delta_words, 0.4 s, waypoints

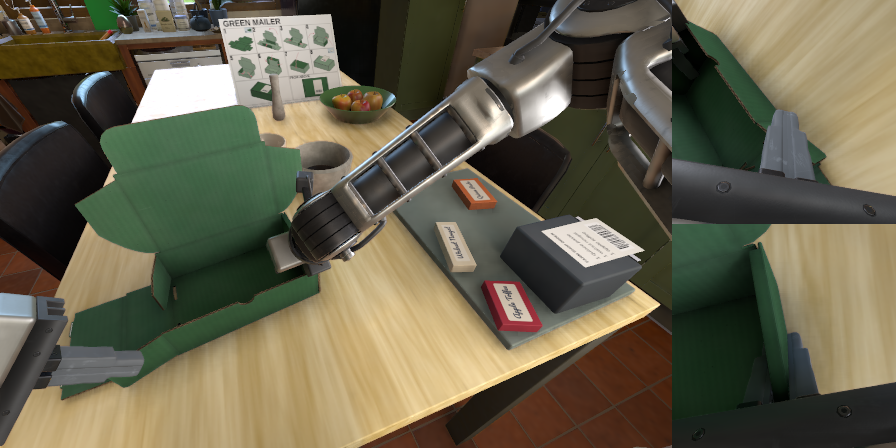R -67 377 339, -27 80 53, 89 0 46, 9. L -228 322 128, 58 75 33, -40 61 -68, 0. Base. Head -15 42. Camera 399, 0 67 74, 100 0 0

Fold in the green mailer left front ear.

R right 0 tipaway 0 close 9 L left 27 down 29 away 15 cw 1 tipright 3 open 1 B500500500
